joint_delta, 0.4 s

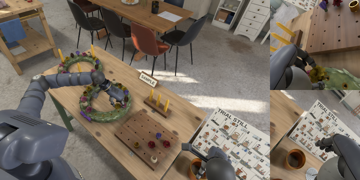R joints 91 82 -66 120 80 -83 37, 469 -363 216, 0 0 -100, 100 0 0, 96, tips 15 -12 123, 21 106 124, 4 106 125, -13 107 122, -28 104 102. L joints 72 56 -70 107 90 -62 -14, 517 169 65, 0 0 -100, -48 88 0, 18, tips 15 -24 124, 16 -70 125, 6 -45 63, -10 -43 56, -22 -41 51. Torso joints 649. Base. Camera 104 -287 869, 53 42 -73, 65 -76 4

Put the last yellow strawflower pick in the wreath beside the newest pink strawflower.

L466499490493477532487485t500492499i501507498m500500500r500500500l501501501 B500500500
